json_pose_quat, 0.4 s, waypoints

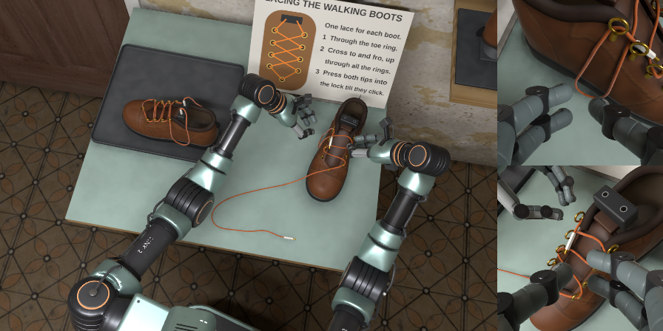R 699 -127 926, 22 64 -74, 78 -57 -26, 11, tips 0 -14 145, 12 14 146, -12 13 147. L 734 7 857, 24 -59 -77, -90 -43 5, 12, tips 0 15 146, 12 -14 147, -12 -14 147. Base. Camera 96 -90 2144, 33 14 -93, 42 -91 1
{"right": {"position": [0.699, -0.127, 0.926], "rotation": [0.264, -0.851, -0.382, -0.245], "gripper": 0.011, "thumb": [0.000, -0.014, 0.145], "index": [0.012, 0.014, 0.146], "middle": [-0.012, 0.013, 0.147]}, "left": {"position": [0.734, 0.007, 0.857], "rotation": [0.200, 0.800, -0.496, 0.271], "gripper": 0.012, "thumb": [0.000, 0.015, 0.146], "index": [0.012, -0.014, 0.147], "middle": [-0.012, -0.014, 0.147]}, "base": [0.000, 0.000, 0.000]}

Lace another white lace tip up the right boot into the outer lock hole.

{"right": {"gripper": 0.010, "index": [0.012, 0.013, 0.147]}, "left": {"position": [0.751, -0.026, 0.791], "rotation": [0.108, 0.785, -0.540, 0.283], "gripper": 0.011, "middle": [-0.012, -0.013, 0.147]}}
